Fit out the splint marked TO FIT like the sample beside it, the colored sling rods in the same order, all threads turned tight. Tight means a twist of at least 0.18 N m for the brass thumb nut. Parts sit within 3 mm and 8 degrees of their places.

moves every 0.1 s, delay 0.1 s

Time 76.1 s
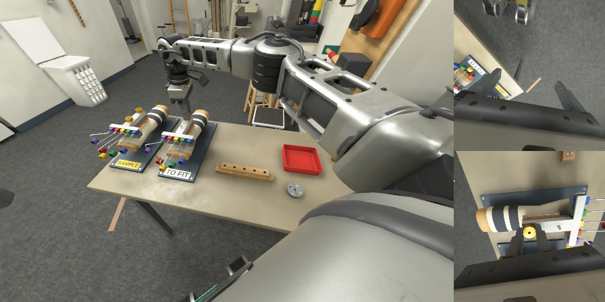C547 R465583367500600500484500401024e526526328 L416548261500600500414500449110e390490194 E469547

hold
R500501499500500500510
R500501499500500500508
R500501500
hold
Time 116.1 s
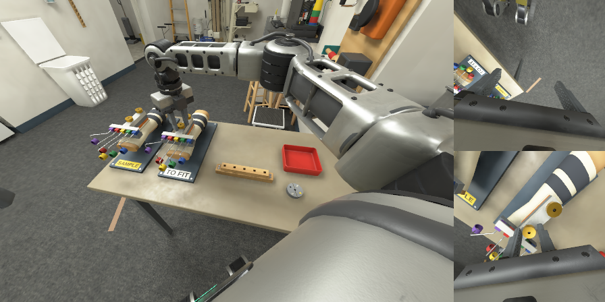C547 R462583353500600500552500585032e530527330 L416549261500600500414500449110e390490194 E469547

R500500499500440500500
R500500500500440500500
R500500500500440500500
R500500500500441500500
R500500500500441500500
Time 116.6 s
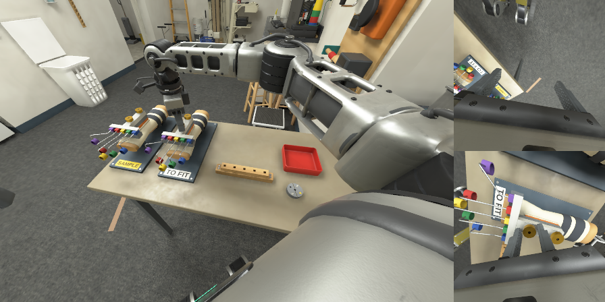C547 R462583353500600500449500586032e530527330 L416549261500600500414500449110e390490194 E469547

R500501500500440500500
R500501500500440500500
R500500500500440500500
R500499500500441500500
R500500500500441500500
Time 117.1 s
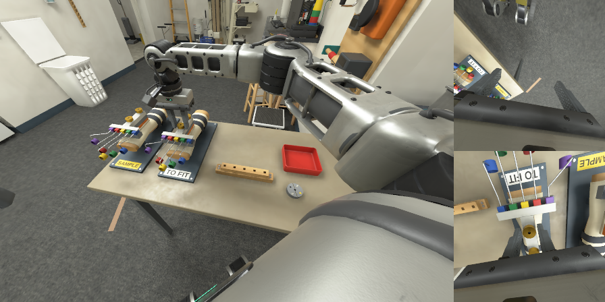C547 R462583353500600500400500494032e531528330 L416549261500600500414500449110e390490194 E469547

R500500500500453500500
R500500500500476500500
hold
hold
R500500500500500500478
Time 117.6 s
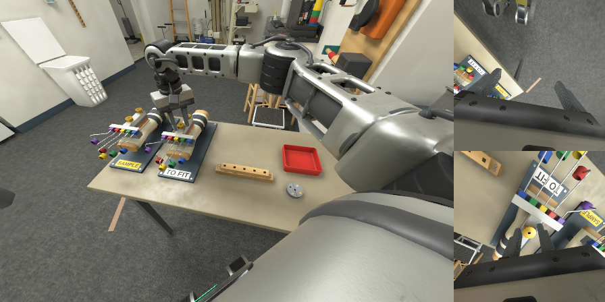C547 R462583353500600500417500444032e531528330 L416549261500600500414500449110e390490194 E469547

hold
hold
R500500500
R500500500500505500500e499496500
R500500500500525500500
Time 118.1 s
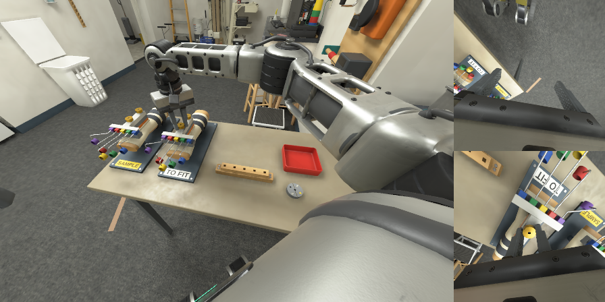C547 R462583353500600500417500444024e531528330 L416549261500600500414500449110e390490194 E469547

R500500500500546500500
R500500500500557500500
R500500500499559500500
R500500500499560500500
R500500500500560500500
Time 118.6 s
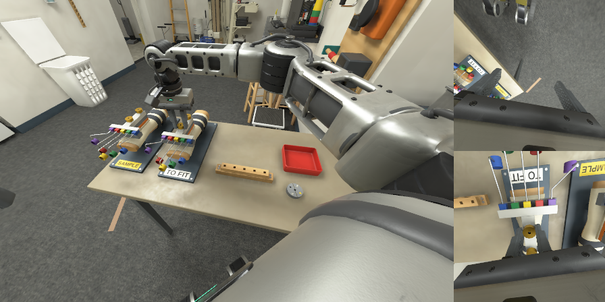C547 R462583353500600500404500528024e531527330 L416549261500600500414500449110e390490194 E469547

R500500500500560500500
R500500500500560500500
R501500500500560500500
R501500500500559500500
R501500500500559500500
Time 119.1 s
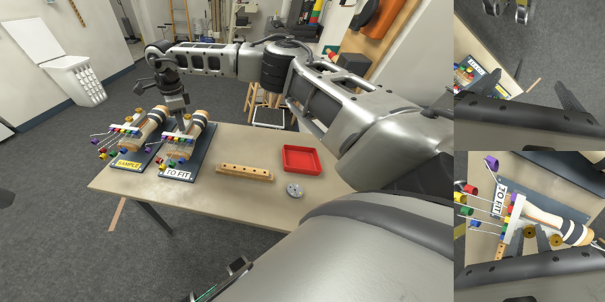C547 R462583353500600500481500598024e531527330 L416549261500600500414500449110e390490194 E469547

R500500500500560500500e499497500
R500500500500560500500
R500500500500560500500
R501500500500560500500
R501500500500560500500
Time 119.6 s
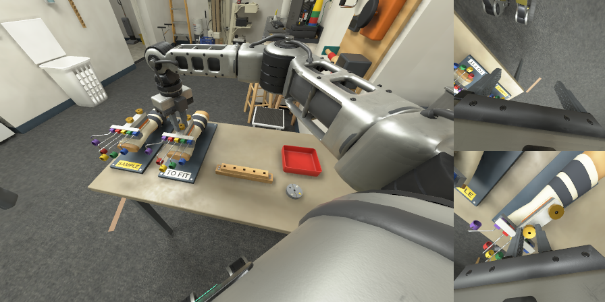C547 R462584353500600500579500562024e531527330 L416550261500600500414500449110e390491194 E469547

R500500500500560500500
R500500500500560500500e501496499
R500500500500559500500
R500500500500559500500
R500500500500560500500
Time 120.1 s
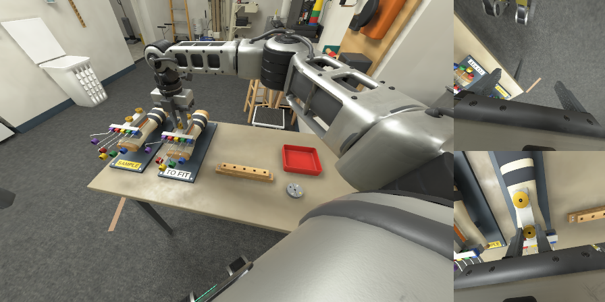C547 R462583353500600500591500459024e531525329 L416549261500600500414500449110e390490194 E469547

R500500500500560500500
R500500500500560500500
R500500500500556500500
R500500500500536500500
hold
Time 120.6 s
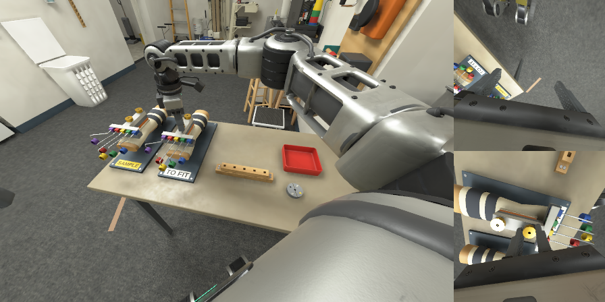C547 R462583353500600500511500401024e530524329 L416549261500600500414500449110e390490194 E469547

hold
hold
R500500500500500500510
R500500500500500500508
hold
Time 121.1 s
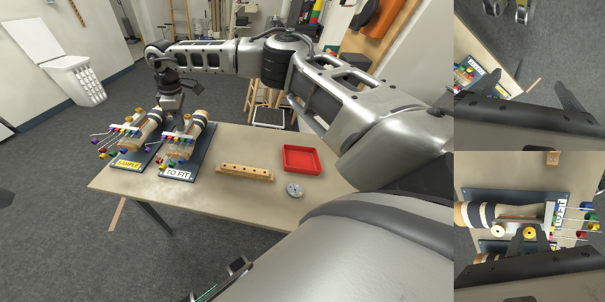C547 R462583353500600500506500400034e530524329 L416549261500600500414500449110e390490194 E469547

hold
R500500500500487500500
R500500500500464500500
R500500500500447500500
R500500500500441500500
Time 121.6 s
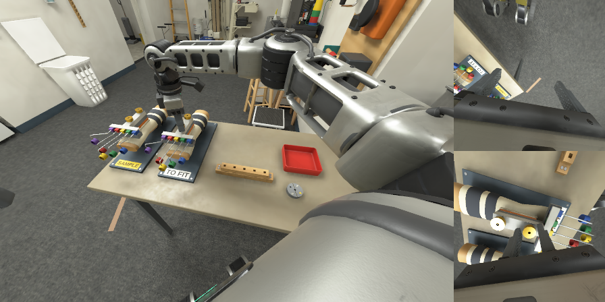C547 R462583353500600500549500413032e530525329 L416549261500600500414500449110e390490194 E469547

R500500500500440500500
R500500500500440500500
R500500500500441500500
R500500500500441500500
R500500500500440500500
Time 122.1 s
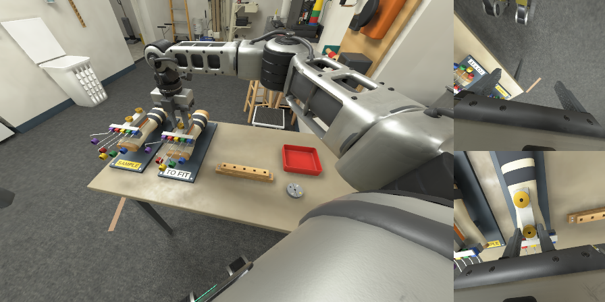C547 R462583353500600500600500503032e531526330 L416549261500600500414500449110e390490194 E469547

R500500500500440500500
R500500500500440500500
R500500500500441500500
R500500500500441500500
R500500500500440500500e499497500
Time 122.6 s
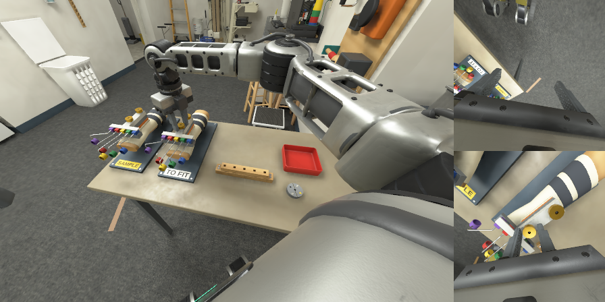C547 R462583353500600500544500590032e531527330 L416549261500600500414500449110e390490194 E469547

R500500500500440500500
R500500500500440500500
R500500500500440500500
R500500500500441500500
R500500500500441500500
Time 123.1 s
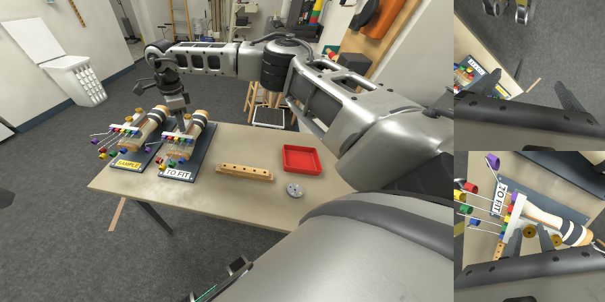C547 R462583353500600500440500580032e531527330 L416549261500600500414500449110e390490194 E469547

R500500500500440500500
R500500500500440500500
R500500500500441500500
R500500500500441500500
R500500500500440500500
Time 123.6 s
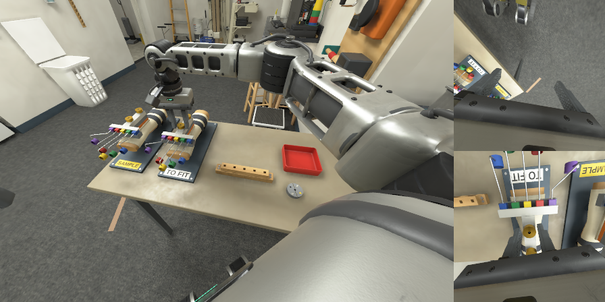C547 R462583353500600500401500484032e531527330 L416549261500600500414500449110e390490194 E469547

R500501500500453500500
R500501500500477500500
R500500500500494500500
hold
hold
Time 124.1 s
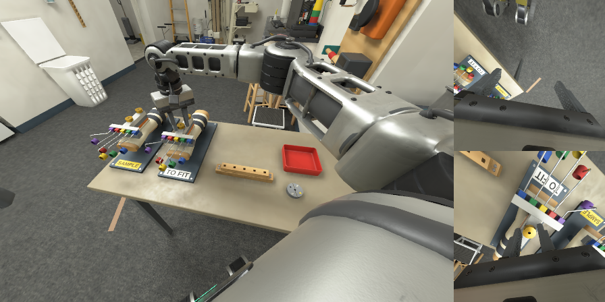C547 R462583353500600500417500445032e531528330 L416549261500600500414500449110e390490194 E469547

R500500500500500500478
hold
hold
hold
R500500500500513499500
R500500500500536499500
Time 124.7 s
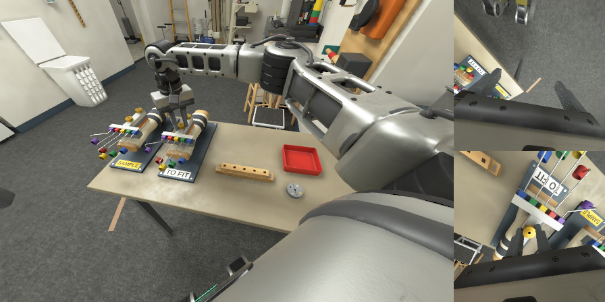C547 R462583353500600500416500446024e531528330 L416549261500600500414500449110e390490194 E469547

R500500500500553500500
R500500500500559500500
R500500500500560500500
R500500500500560500500
R500500500500560500500e499495500
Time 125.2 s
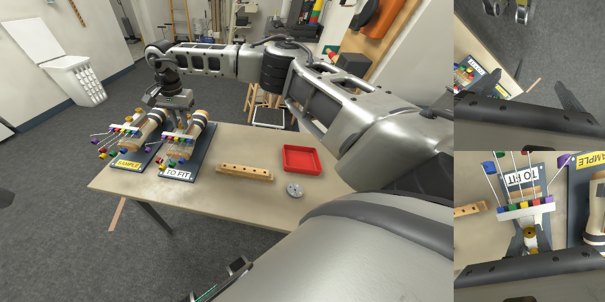C547 R462583353500600500408500539024e531528330 L416549261500600500414500449110e390490194 E469547

R500500500500559500500
R500500500500559500500
R500500500500560500500
R500500500500560500500
R500500500500560500500
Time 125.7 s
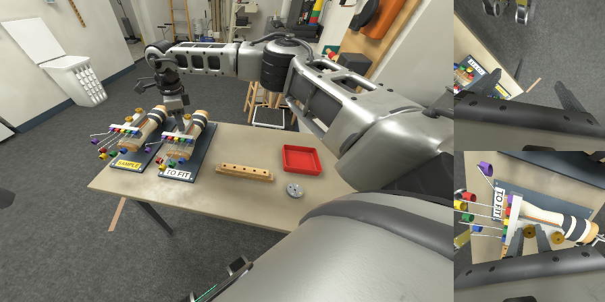C547 R462584353500600500493500600024e531526330 L416549261500600500414500449110e390490194 E469547

R500500500500560500500
R500500500500560500500
R500500500500559500500
R500500500500559500500
R500500500500560500500
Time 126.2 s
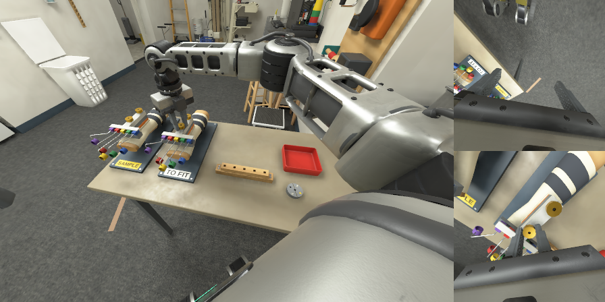C547 R462584353500600500585500553024e531526330 L416549261500600500414500449110e390490194 E469547

R500500500500560500500
R500500500500560500500
R500500500500560500500
R500500500500560500500e502495499
R500500500500559500500
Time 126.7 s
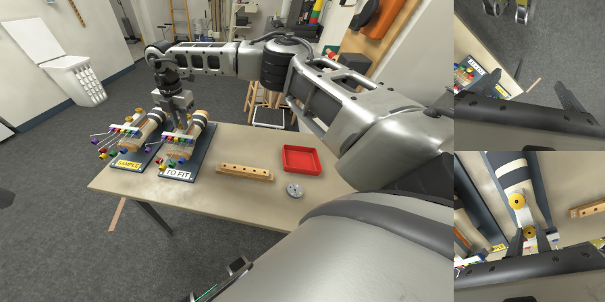C547 R462584353500600500586500449024e530525329 L416549261500600500414500449110e390490194 E469547

R500500500500559500500
R500500500500560500500
R500500500500547500500
R500500500500524500500
hold
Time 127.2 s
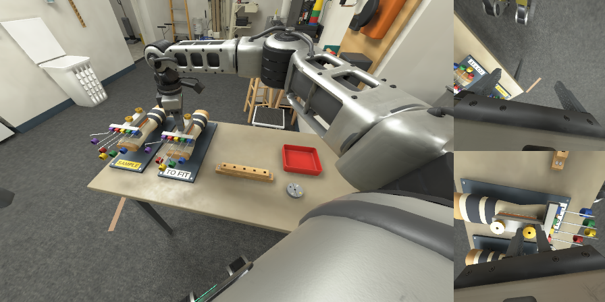C547 R462583353500600500508500400024e530524329 L416548261500600500414500449110e390490194 E469547

hold
hold
R500500500500500500510
R500500500500500500508
hold
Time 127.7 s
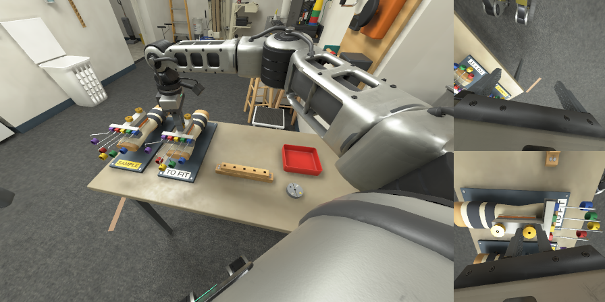C547 R462583353500600500506500400032e530524329 L416548261500600500414500449110e390490194 E469547

hold
R500500500500486500500
R500500500500463500500
R500500500500447500500
R500500500500442500500
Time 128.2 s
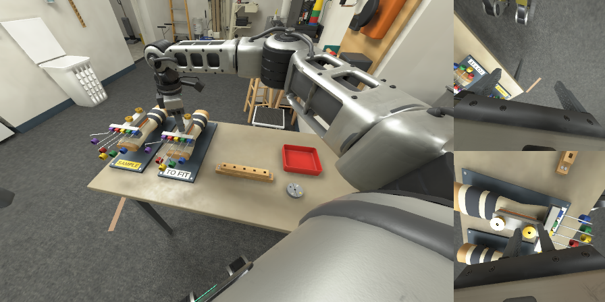C547 R462583353500600500549500413032e530525329 L416548261500600500414500449110e390490194 E469547

R500500500500441500500
R500500500500440501500
R500500500500440501500
R500501500500440500500
R500500500500440500500
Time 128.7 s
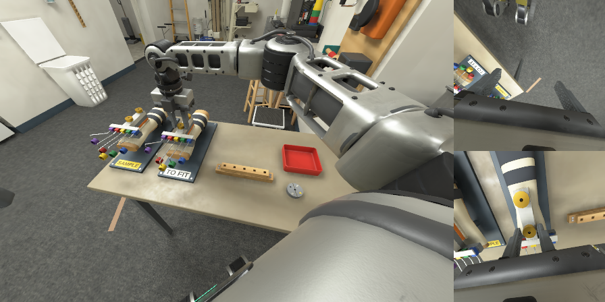C547 R462583353500600500600500503032e531526330 L416548261500600500414500449110e390490194 E469547

R500500500500440500500
R500500500501441500500
R500500500501441500500
R500500500500440500500
R501500500500440500500
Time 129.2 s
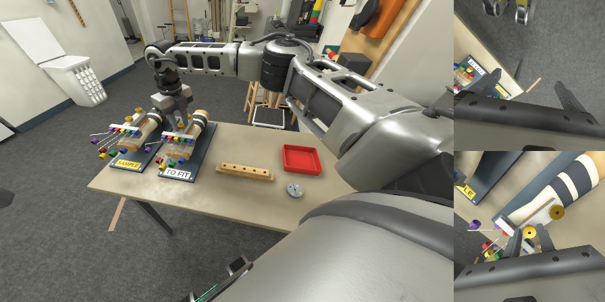C547 R462583353500600500543500590032e531527330 L416548261500600500414500449110e390490194 E469547

R500500500500441500500
R500500500500441500500
R500500500500440500500
R500500500500440500500
R500500500500440500500
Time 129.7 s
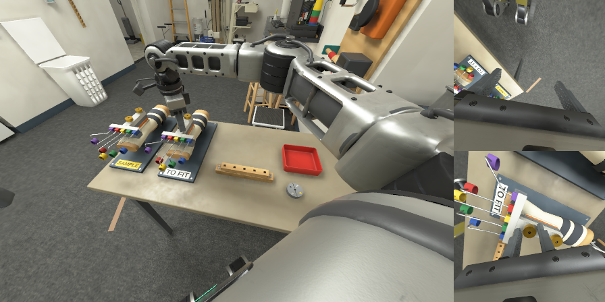C547 R462583353500600500440500580032e531527330 L416548261500600500414500449110e390490194 E469547

R500500500500440500500
R500500500500441500500
R500500500500441500500e499497500
R500500500500440500500
R500500500500440500500
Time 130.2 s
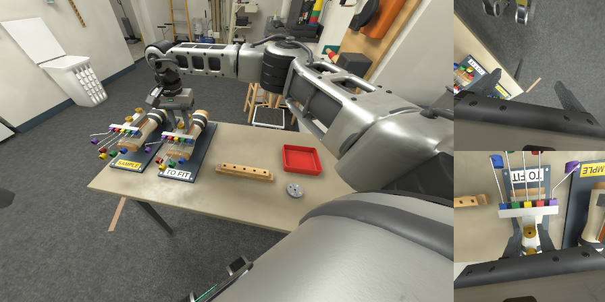C547 R462584353500600500401500484032e531527330 L416549261500600500414500449110e390490194 E469547

R500501500500453500500
R500500500500477500500
R500500500500494500500
hold
hold
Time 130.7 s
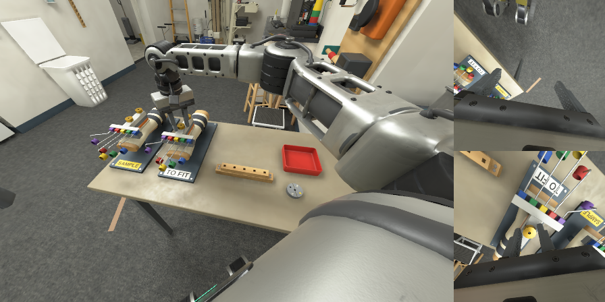C547 R462584353500600500417500444032e531528330 L416549261500600500414500449110e390490194 E469547

R500500500500500500478
hold
hold
hold
R500500500500513500500
R500500500500537500500
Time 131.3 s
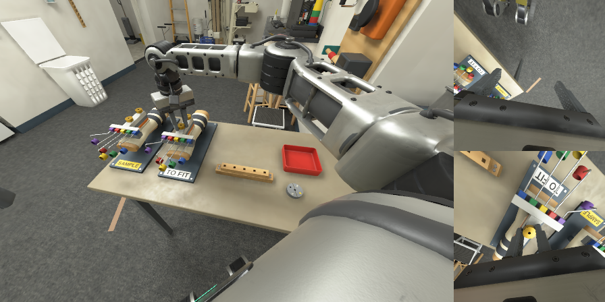C547 R462584353500600500413500450024e531528330 L416549261500600500414500449110e390490194 E469547

R500500500500554500500
R500500500500559500500
R500500500500559500500
R500500500500559500500
R500500500500560500500
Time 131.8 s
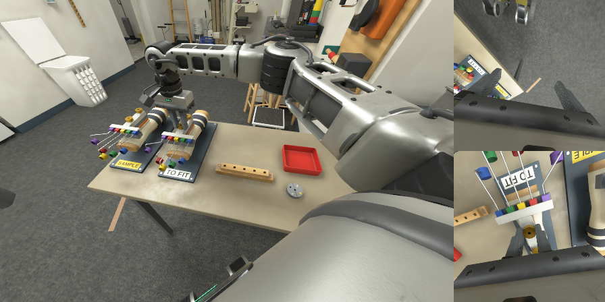C547 R462584353500600500413500549024e531528330 L416549261500600500414500449110e390490194 E469547

R501500500499560500500
R501500500499560500500
R501500500500560500500
R501500500500560499500e500495499
R501500500499559500500
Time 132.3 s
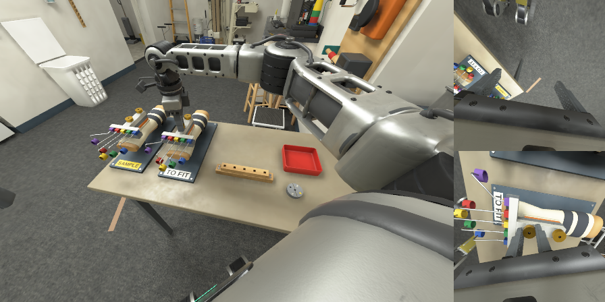C547 R462584353500600500504500600024e531527330 L416549261500600500414500449110e390490194 E469547

R501500500499559500500
R501500500499560500500
R501500500499560499500
R501500500499560500500
R501500500500560500500
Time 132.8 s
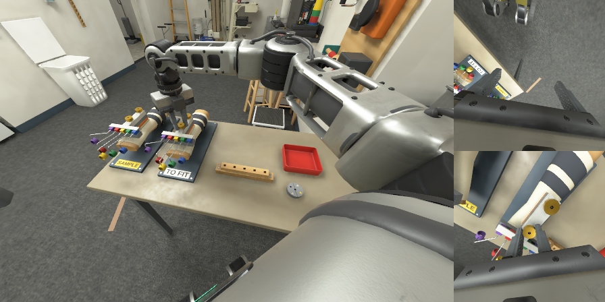C547 R462583353500600500590500543024e531526330 L416548261500600500414500449110e390490194 E469547

R500500500500560500500
R500500500500559500500
R500500500500559500500
R500500500500560500500
R500500500500560500500
